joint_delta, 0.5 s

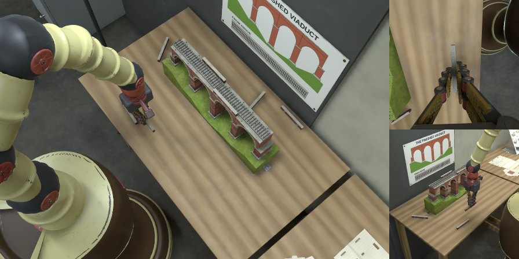R joints -17 0 44 113 1 21 -72, 398 116 116, 0 1 -100, -100 3 0, 9. Torso joints 258. Base. Camera 223 -429 1298, 22 31 -93, 78 -63 -3

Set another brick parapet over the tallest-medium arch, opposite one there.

R553527422412487641453491 B500500500
